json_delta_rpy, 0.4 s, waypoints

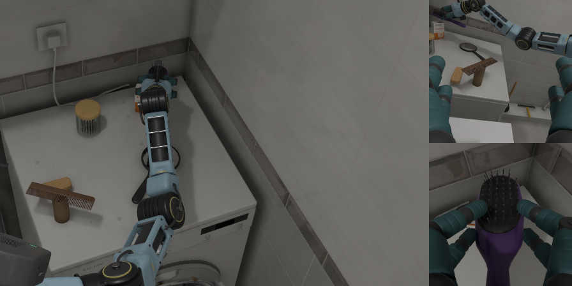R 721 -582 157, 77 -36 -52, -43 -90 0, 29, tips 19 -21 127, 19 25 130, -19 32 131, -19 -35 131. L 465 71 271, -9 -99 -9, -96 6 28, 112, tips 19 66 131, 19 -66 131, -19 -66 131, -19 66 131. Camera -547 -11 1521, 56 -35 -75, -42 -90 11

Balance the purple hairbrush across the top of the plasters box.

{"right": {"position": {"x": 39.5, "y": 17.3, "z": -13.0}, "rotation": {"roll": -0.5, "pitch": 0.0, "yaw": -4.6}, "grip": 0.12, "thumb": {"thumb_x": -0.9, "thumb_y": 12.1, "thumb_z": -4.1}, "index": {"index_x": 0.0, "index_y": -30.0, "index_z": -13.0}, "middle": {"middle_x": 0.0, "middle_y": -38.0, "middle_z": -15.0}, "ring": {"ring_x": 0.0, "ring_y": 42.0, "ring_z": -16.0}}, "left": {"position": {"x": -0.4, "y": 0.1, "z": 0.1}, "rotation": {"roll": 0.0, "pitch": 0.0, "yaw": -0.1}}}
